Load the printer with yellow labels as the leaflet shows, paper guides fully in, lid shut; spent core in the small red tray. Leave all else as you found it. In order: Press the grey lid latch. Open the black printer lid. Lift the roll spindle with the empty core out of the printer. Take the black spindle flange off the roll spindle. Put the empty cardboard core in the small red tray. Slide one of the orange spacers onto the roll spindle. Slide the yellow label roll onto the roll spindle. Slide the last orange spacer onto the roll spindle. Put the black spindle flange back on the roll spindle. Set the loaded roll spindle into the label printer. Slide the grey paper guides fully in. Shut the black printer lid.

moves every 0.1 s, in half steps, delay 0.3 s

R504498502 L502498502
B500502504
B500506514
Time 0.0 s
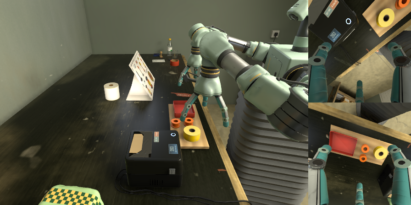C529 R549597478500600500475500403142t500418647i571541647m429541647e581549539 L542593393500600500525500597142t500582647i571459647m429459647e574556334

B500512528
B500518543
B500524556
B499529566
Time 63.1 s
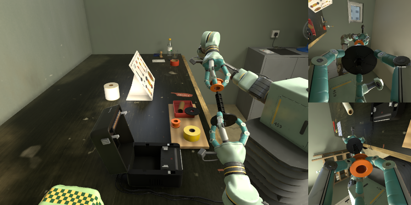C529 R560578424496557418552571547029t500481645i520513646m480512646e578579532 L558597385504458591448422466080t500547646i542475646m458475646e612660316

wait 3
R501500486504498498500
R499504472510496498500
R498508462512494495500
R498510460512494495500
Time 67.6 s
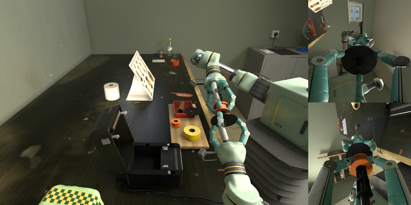C529 R558590399499548412552575541034t500479646i523514646m477514647e564577519 L558597385504458591448421466080t500547646i542475646m458475646e612660316

R506480538496500502500t500474500i521512500m479511499
R510464578494502502500t500478500i518510500m482510500
R513450612492504504500i510506500
R516446627492506502500
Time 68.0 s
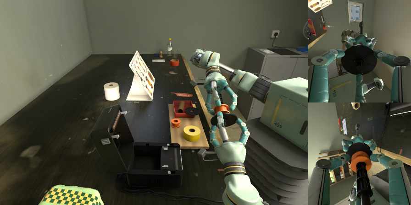C529 R558590399499548412552575541065t500461647i536521647m466521647e564577519 L558597385504458591448421466080t500547646i542475646m458475646e612660316

R512460624498504502500i501500500
R505480610510504502500i501500500
R494514588528500501500
R483544569546500498500
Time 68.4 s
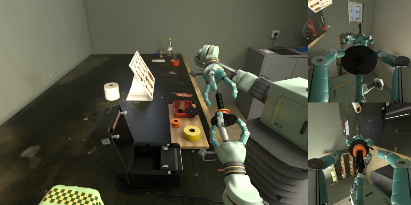C529 R560584415497544410552578536097t500443647i549529647m451528647e573582529 L558597385505458591448421466080t500547646i542475646m458475646e612660316

R476570553560498497500
R472584545566498495500e470464467
R470590539570498497500
R470596535570498497500
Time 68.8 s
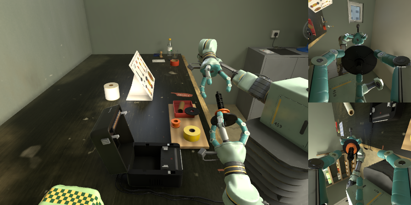C529 R558586429496556417552572546098t500443647i549529647m451529647e581586536 L558597385504458591448421466080t500547646i542475646m458475646e612660316

R469602527572498497500
R469608521570500499500
R467614514570500499500
R466618510570502501500e436460415
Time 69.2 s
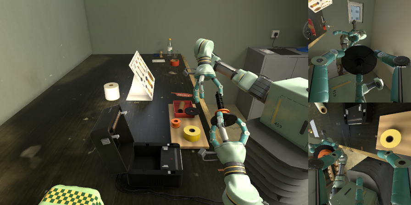C529 R554601436499581441553551568098t500443647i549529647m451529647e576581532 L558597385504458591448421466080t500547646i542475646m458475646e612660316

R466622506570502501500
R468618503568502501500
R478588501550500502500
R488552501530500501500
